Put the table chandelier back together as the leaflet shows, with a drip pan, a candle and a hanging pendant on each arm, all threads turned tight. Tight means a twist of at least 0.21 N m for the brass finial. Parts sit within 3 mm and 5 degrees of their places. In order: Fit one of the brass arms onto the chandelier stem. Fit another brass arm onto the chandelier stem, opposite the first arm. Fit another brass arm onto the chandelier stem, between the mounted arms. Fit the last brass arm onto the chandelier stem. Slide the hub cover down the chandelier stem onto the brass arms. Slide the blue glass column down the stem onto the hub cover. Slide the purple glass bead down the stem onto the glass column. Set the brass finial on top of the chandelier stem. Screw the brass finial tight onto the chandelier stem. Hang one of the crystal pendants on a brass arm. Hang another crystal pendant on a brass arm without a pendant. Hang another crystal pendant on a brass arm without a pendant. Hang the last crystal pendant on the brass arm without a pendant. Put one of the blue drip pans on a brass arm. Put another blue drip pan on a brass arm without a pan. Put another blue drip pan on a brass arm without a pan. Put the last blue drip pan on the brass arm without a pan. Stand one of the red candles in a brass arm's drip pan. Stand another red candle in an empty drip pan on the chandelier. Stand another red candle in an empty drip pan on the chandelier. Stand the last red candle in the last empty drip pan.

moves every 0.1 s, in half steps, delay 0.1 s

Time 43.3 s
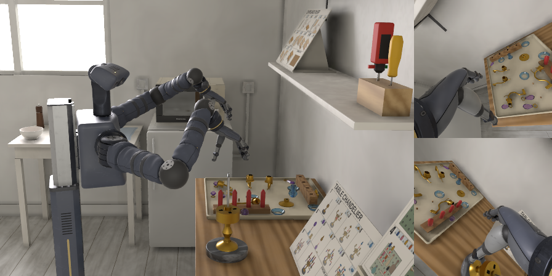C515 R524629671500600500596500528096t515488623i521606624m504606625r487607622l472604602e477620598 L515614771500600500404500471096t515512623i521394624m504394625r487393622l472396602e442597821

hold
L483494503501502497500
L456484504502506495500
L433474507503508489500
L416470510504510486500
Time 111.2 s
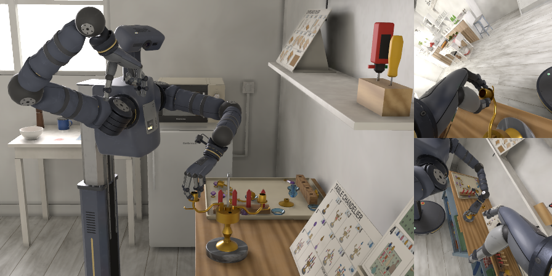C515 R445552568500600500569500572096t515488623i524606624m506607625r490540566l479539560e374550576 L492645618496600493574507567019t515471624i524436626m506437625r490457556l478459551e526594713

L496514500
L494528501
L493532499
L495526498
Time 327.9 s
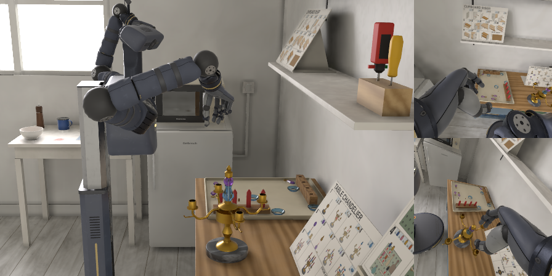C515 R505575605487599510559500581037t515521624i524573625m507573625r490540566l478539559e430558562 L438532791525577440407500462027t515482624i515424625m506456574r490460566l479461559e375571812

R461396451508538510500
R461396451509538511500
R461396451509538509500
R464404456508534507500e474452531
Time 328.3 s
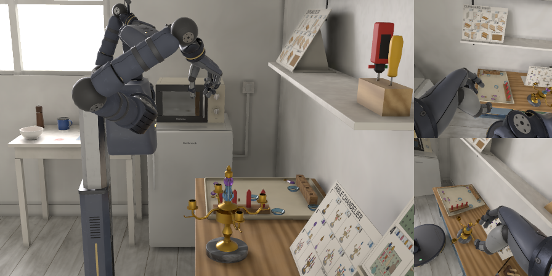C515 R496552595485596521580500559037t515521624i524573625m507573625r490540566l478539559e422552566 L438532791525577441407500462027t515482624i515424625m506456574r490460566l479461559e375571812

R468418463507530505500e483458528
R475434471507524505500e499474514
R481448474506518503500e504486507
R489466481504512503500e503488505
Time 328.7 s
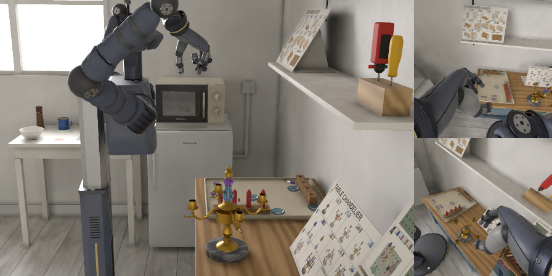C515 R489533587487594531592499540037t515521624i524573625m507573625r490540566l478539559e418543571 L438532791525576440407500462027t515482624i515424625m506456574r490460566l479461559e375571812

R495486491501506502500
hold
hold
hold
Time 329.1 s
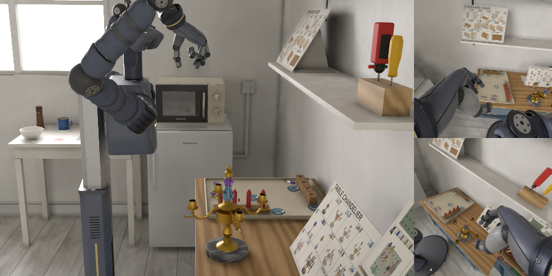C515 R488532586488594532593500537037t515521624i524573625m507573625r490540566l478539559e418542572 L438532791525577441407500462027t515482624i515424625m506456574r490460566l479461559e375571812

R501500502 B500500504
B500500518
R503500501 B500500537
L498500501 B500500551
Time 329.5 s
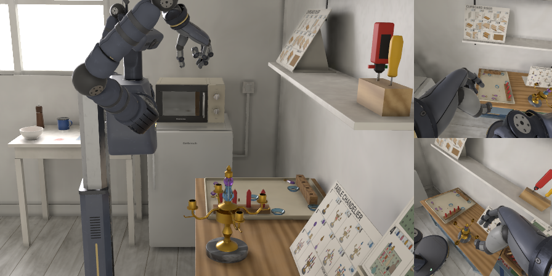C515 R492532588487594531591500540037t515521624i524573625m507573625r490540566l478539559e421542572 L434532792527577441409500459027t515482624i515424625m506456574r490460566l479461559e373571811

B500500556
R501500502 L498500501 B500500551
B500500539
R499500498 B500500521
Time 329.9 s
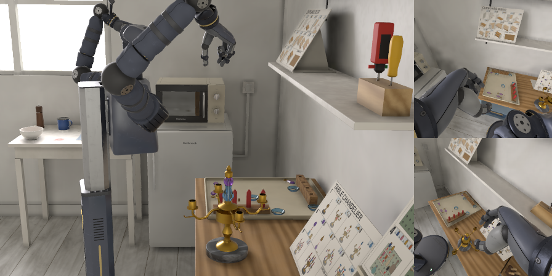C515 R508532601482594529584500554037t515521624i524573625m507573625r490540566l478539559e440542574 L418532793536576446417500445027t515482624i515424625m506456574r490460566l479461559e355571802

hold
R498500497 L502500499
hold
hold
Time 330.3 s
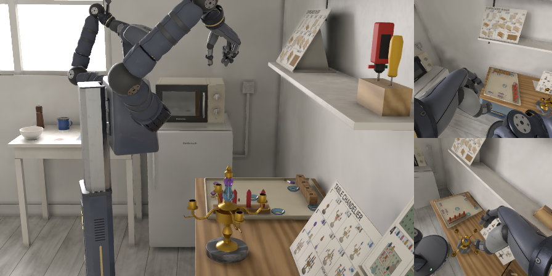C515 R510532603481594528583500556037t515521624i524573625m507573625r490540566l478539559e445542574 L416532793537577447418500443027t515482624i515424625m506456574r490460566l479461559e351571800

hold
hold
Lt500504501i499494501
Lt500514502i499484502
Lt500523501i499476500
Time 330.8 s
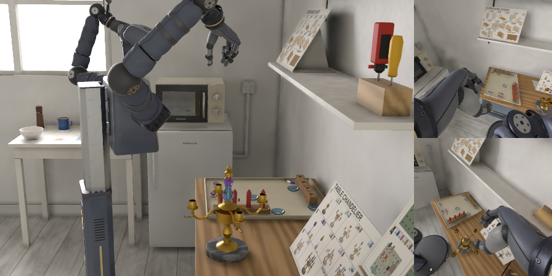C515 R510532603481594528583500556037t515521624i524573625m507573625r490540566l478539559e444542574 L416532793537577447418500443031t515484625i515421626m506456574r490460566l479461559e351571800

Lt501524498i501477497
Lt501517497
hold
hold
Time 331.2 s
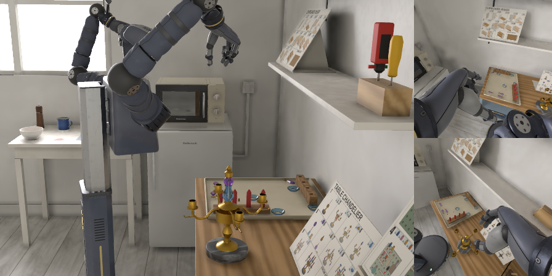C515 R510532603481594528583500556037t515521624i524573625m507573625r490540566l478539559e444542574 L416532793537577447418500443069t515510624i515395624m506456574r490460566l479461559e351571800

hold
hold
L507504508501498502500
L523510526500496504500
L547520547499494510500e523494529
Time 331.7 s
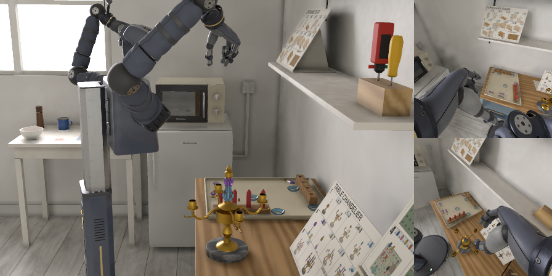C515 R510532603481594528583500556037t515521624i524573625m507573625r490540566l478539559e444542574 L417532794537577448418500442072t515512623i515395624m506456574r490460566l479461559e351571800

L567536568500492516500e534494541
L588552584502490520500e542494547
L602570592505488525500e553496555
L612588595509488529500e563500559
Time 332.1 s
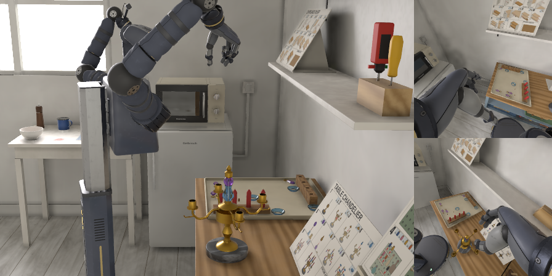C515 R510532603481594528583500556037t515521624i524573625m507573625r490540566l478539559e444542574 L433542810530581450423490437072t515512623i516394624m506456574r490460566l479461559e358569808

L618608593515488531500e570508560
L617622584517492531500e575516557
L613632572520496532500e580524554
L604636559525500532500e579530548
